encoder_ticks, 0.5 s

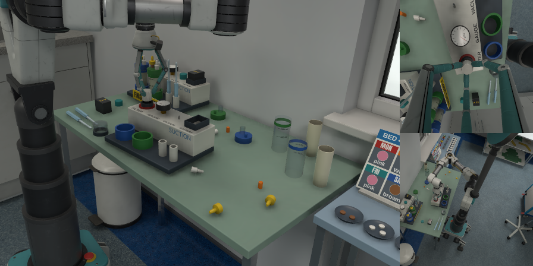R joints 89 30 -92 118 -94 89 118, 359 -16 949, 0 0 -100, -87 50 0, 26, tips 0 -18 199, 18 10 199, -17 10 199. Torso joints 382. Base. Camera -241 -1096 1394, 55 72 -44, 80 -59 3
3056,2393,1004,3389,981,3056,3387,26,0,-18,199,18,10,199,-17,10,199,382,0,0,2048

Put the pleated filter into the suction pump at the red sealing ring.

3041,2394,994,3382,967,3047,3380,11,0,-10,197,9,5,196,-8,4,196,382,0,0,2048
